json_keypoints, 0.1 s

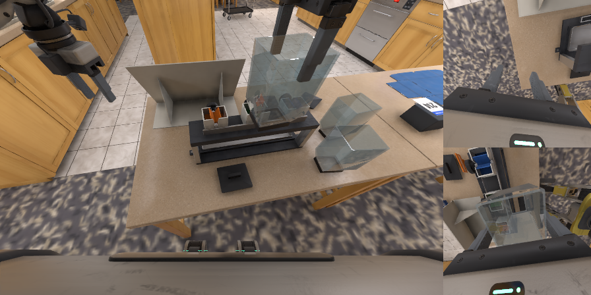R 402 -125 1167, 0 0 -100, -97 -24 0, 96. L 459 329 1051, 0 0 -100, -22 -98 0, 56. Base. Head 0 54. Camera 113 0 1292, 58 0 -81, 0 -100 0
{"right": {"points": [401.7, -124.3, 1287.3, 457.7, -110.7, 1167.2, 345.4, -138.3, 1167.4]}, "left": {"points": [459.1, 329.1, 1171.4, 451.0, 291.7, 1051.5, 467.9, 366.2, 1051.4]}, "base": [0.0, 0.0, 0.000], "head": [0.000, 0.950]}

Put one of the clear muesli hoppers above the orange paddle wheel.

{"right": {"points": [424.6, -74.8, 1287.4, 476.0, -63.3, 1167.7, 374.5, -86.1, 1167.1]}, "left": {"points": [459.0, 329.6, 1171.5, 450.9, 292.0, 1051.6, 467.8, 366.5, 1051.4]}}
